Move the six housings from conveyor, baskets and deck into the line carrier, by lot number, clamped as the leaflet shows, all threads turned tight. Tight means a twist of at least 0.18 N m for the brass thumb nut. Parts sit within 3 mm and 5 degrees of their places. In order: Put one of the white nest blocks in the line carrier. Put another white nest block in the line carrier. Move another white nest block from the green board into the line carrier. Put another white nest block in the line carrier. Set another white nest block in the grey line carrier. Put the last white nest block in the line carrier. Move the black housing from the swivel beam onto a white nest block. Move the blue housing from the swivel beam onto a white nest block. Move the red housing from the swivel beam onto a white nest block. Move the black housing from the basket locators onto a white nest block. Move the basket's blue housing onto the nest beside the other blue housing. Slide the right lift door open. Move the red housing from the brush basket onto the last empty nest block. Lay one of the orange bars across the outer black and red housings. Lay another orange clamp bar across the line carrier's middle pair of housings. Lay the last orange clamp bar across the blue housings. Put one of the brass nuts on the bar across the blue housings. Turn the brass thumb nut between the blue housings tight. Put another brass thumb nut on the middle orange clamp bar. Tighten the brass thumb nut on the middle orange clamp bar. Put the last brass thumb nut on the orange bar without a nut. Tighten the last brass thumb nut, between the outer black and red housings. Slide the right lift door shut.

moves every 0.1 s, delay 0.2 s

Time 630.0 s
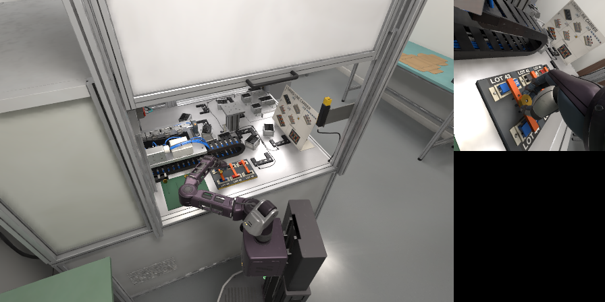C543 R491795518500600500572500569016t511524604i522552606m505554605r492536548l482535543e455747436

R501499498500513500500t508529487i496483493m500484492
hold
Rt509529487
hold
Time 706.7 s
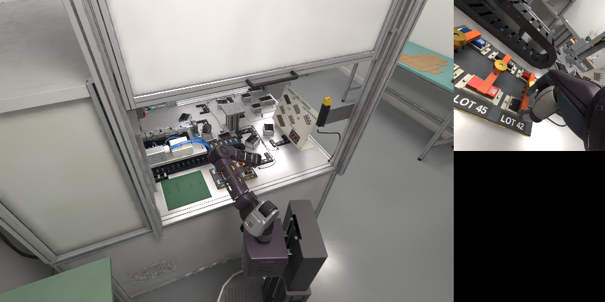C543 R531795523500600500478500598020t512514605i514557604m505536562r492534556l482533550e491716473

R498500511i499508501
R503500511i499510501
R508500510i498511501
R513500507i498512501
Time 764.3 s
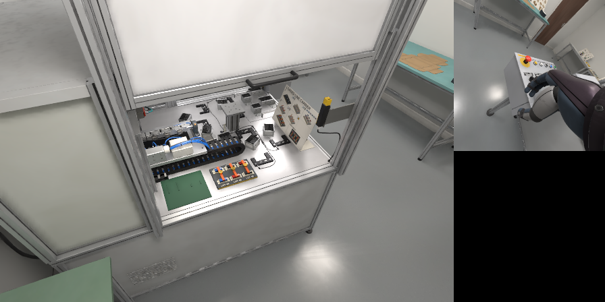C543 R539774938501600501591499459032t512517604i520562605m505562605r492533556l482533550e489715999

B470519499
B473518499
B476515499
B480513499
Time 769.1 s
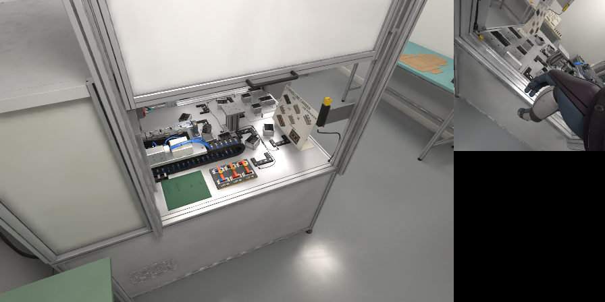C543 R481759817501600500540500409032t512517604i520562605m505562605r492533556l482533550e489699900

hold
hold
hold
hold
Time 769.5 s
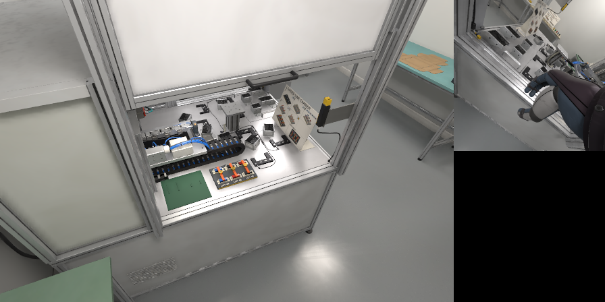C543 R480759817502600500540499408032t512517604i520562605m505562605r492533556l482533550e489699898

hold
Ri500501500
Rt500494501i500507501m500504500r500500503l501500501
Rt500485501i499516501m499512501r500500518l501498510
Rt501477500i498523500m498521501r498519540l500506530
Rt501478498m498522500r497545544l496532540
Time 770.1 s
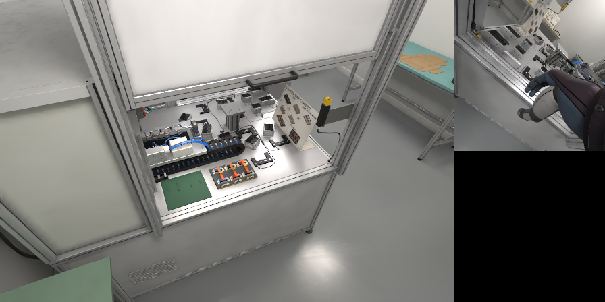C543 R480759817502600500540499408037t512514605i520566606m505564605r492533557l482533550e489699898

Ri499512498m499517499r497555528l493555526
Rr500537508l494545510
Ri500503499r501516498l498527495
Rr501507498l500510495
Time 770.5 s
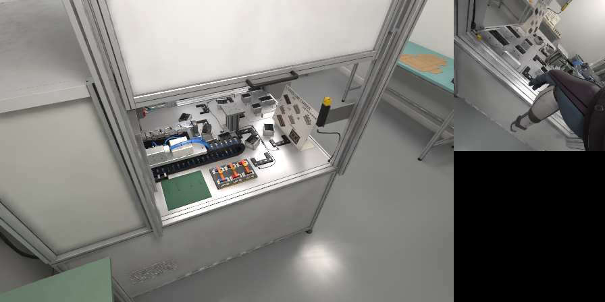C543 R480759817502600500540499408080t513491604i518588605m504588606r489578604l477571592e489699898

hold
R499496501t500510502i500492501m500492500r500492500l500496502
R498486500497500499500t500510501i500488501m500488500r500488500l500493504
R498474498495500498500i500489501r500489500l500496502
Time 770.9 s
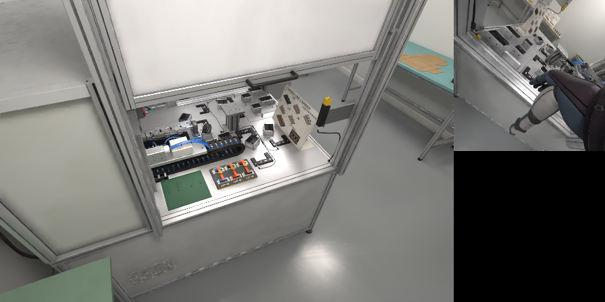C543 R480759817502600500540499408080t513490603i518589604m504590606r490589602l477586587e489699898

R496462496492501497500t500505500i500494499m500496500l500496502e497495508
R496453495490501496500t500504500i500500499m500496500e502505507
R496449495490500495500t500504500i500503499m500499499l500497501e507514504
R496446495489500495500t500511500i500498500m500497499e507516497
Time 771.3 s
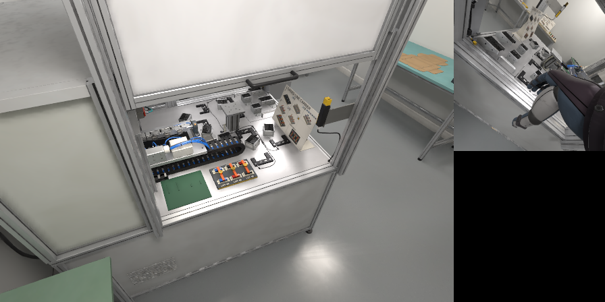C543 R479747815504600492539491408064t513500604i518575606m504579606r490577602l477580590e488698902

R496445494489500495500t500501500i500499500m500499500e507515492
R496445494489501496500e505510489
R496446494489501496500e499497491
R495445494489500495500e494485495
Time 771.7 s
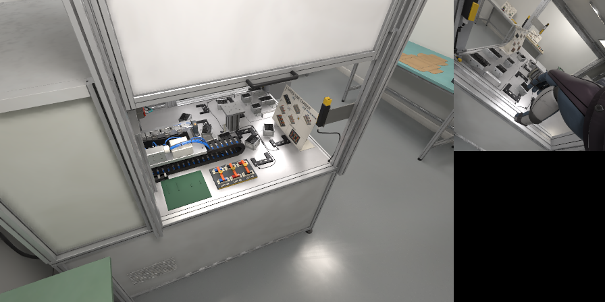C543 R478728813510597479538476411055t513508605i518575606m504576605r490576602l477577591e490702901

R495445495488500495500
R495445495488500495500
R495445494489501495500
R495446494489501495500
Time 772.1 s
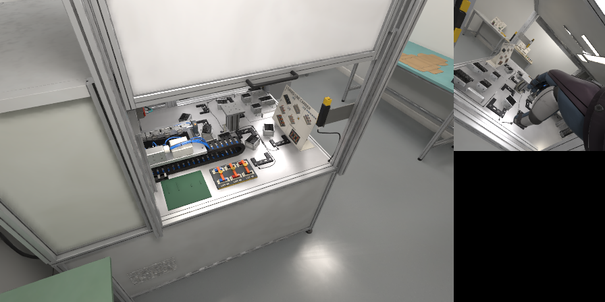C543 R477703809516591462535459416059t513504604i518575606m504576605r490576602l477577591e488696898

R495445494488501495500
R496446494488500495500
R496446494488500495500
R496445494488500495500
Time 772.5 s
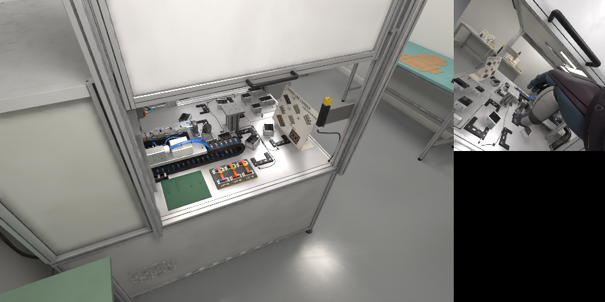C543 R475680806521583448531444423059t513504604i518575606m504576605r490576602l477577591e483689896

R495445494488501495500
R496446495489501495500
R496446494488500495500
R496446494488500495500
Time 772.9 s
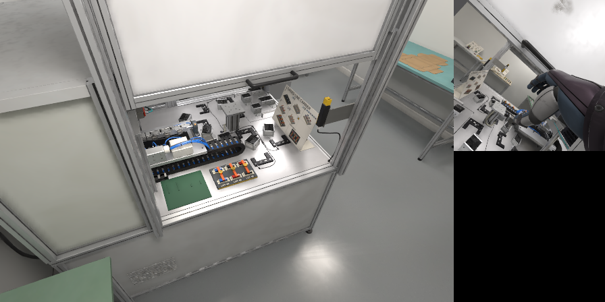C543 R474658802526572436527431433059t513504604i518575606m504576605r490576602l477577591e477682891

R496448494489500495500
R496454495490500496500
R497464497492500497500
R499476498494500497500
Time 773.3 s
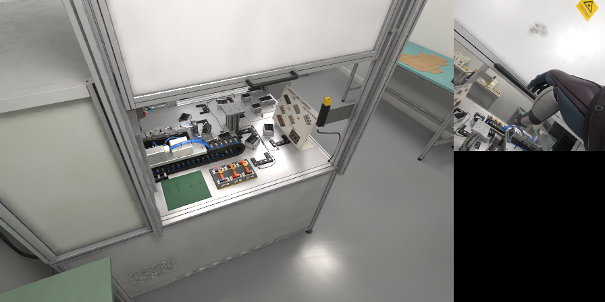C543 R473637799529561426522421444059t513504604i518575606m504576605r490576602l477577591e470675886

R500486500496500498500
R500493501
R500497501
hold
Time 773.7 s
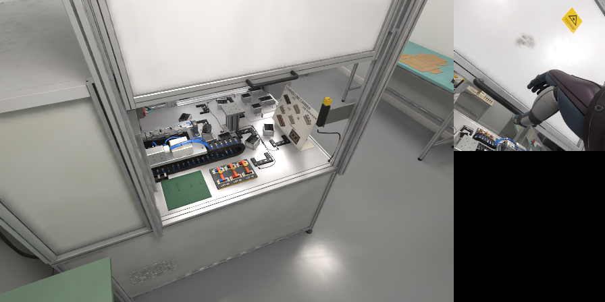C543 R472628798531555422520416449059t513504604i518575606m504576605r490576602l477577591e467674884

hold
hold
hold
R502504496t500508500i500493500m500492500r500492500l500492501
R505508490t500511500i500489500m500488500r500488500
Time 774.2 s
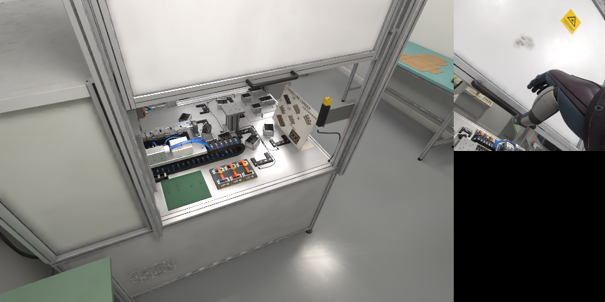C543 R472627798531554422520416450059t513504604i518575606m504576605r490576602l477577591e467673884

R507510486t500501500i500501500m500499500r500495500l500496501
R507510486t500509499i500496499m500498499r500495500l500496500
R507510488t500503500i500496500m500497500l500496500
R506510488t500508499m500495499
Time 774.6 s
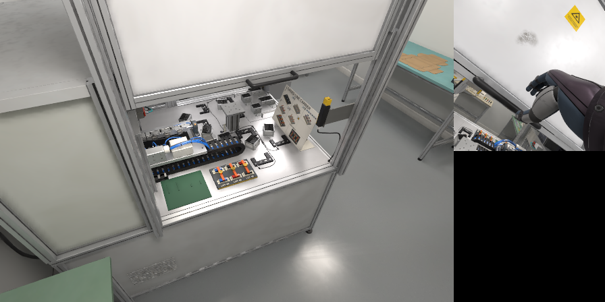C543 R475631793531554422520416449047t513510605i518571606m504570605r490568602l477570592e469675881

R507510488t501518497i500489499m500492499
R507510487t500504500i500497500m500499500r500499500
R506510487t500496501i500501500m500500501
R506509488
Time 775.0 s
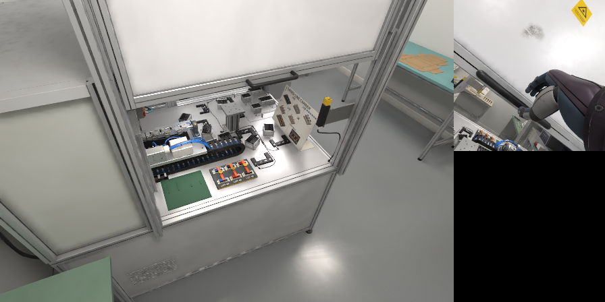C543 R477635788531554422520416450026t513523603i518561605m504563604r490565602l477566592e470677878

R505507491
R503505494
R501502498
hold
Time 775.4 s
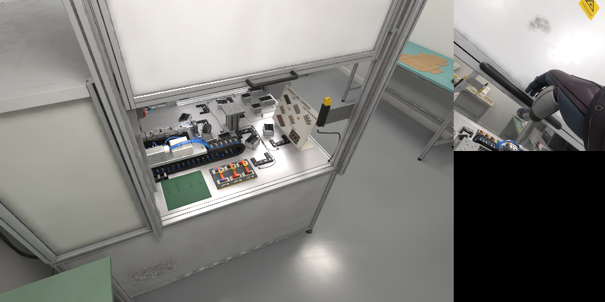C543 R480639782531554422520416450036t513515605i518564605m504564606r490565602l477566592e471680874

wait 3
Rt500505500i500495500m500494500r500495500l500495500
hold
Rt500505500i500495500m500494500r500495500l500495500
Rt500505500i500495500m500494500r500495500l500495500
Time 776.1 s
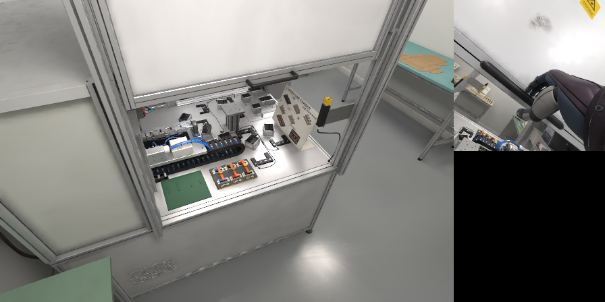C543 R480639782531554422520416450035t513516605i518563605m504563606r490564602l477565592e471680874

Rt500505500i500495500m500494500r500495500l500495500
Ri500494500m500494500r500495500l500495500
Rt499504500i500494500m500494500r500495500l500495500
Rt499505500i500494500m500494500r500495500l501495500
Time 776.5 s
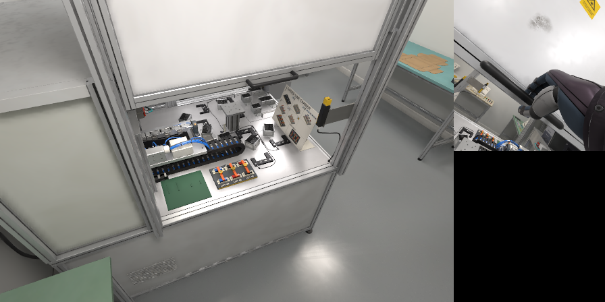C543 R480639782531554422520416450019t513523605i518556605m504554606r490556602l476558592e471680874

Rt500505500i500494500m500494500r500495500l501494500
Rt500505500i500494500m500494500r500495500l500494500
Rt500505500i500494500m500499499r500494500l500495500
Rt500506498i500496498m500497498r500498499l500499500
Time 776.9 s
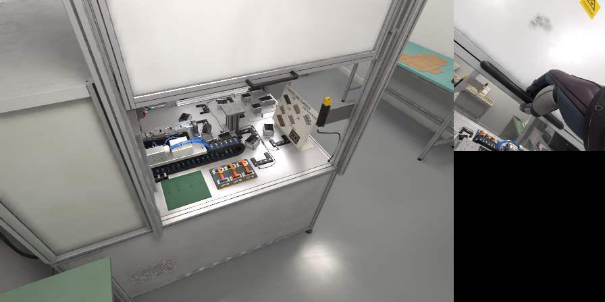C543 R480639782531554422520416450008t513528605i518549606m504548606r490551603l477551592e471680874

Rt502517493i499491496m500495497r500496498l501498499
Rt503527487i499486493m500492496r500495498l501497499
R499505502t504528486i499485493m500492496
R499515503
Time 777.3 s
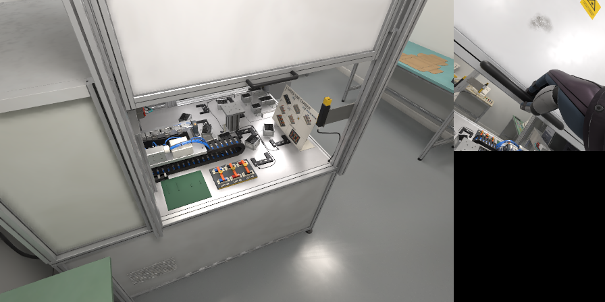C543 R480639782531554422520416450003t513530604i518547605m504546605r489549602l477550592e471680874

R499529504t503524488i497485493r501495498e517514509
R499542505i494485494m500495498l501494499e522521512
R499552506t502515492e526529511
R499556505i495483493e526533508
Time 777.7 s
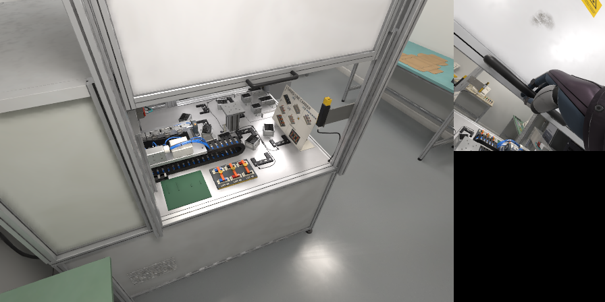C543 R480646781531554422520416450000t514541600i523548605m503542603r489546602l477555593e477685877

R498557505500501499500e524535506
R497559505e522537504
R497560505e520539502
R497559505e518540501
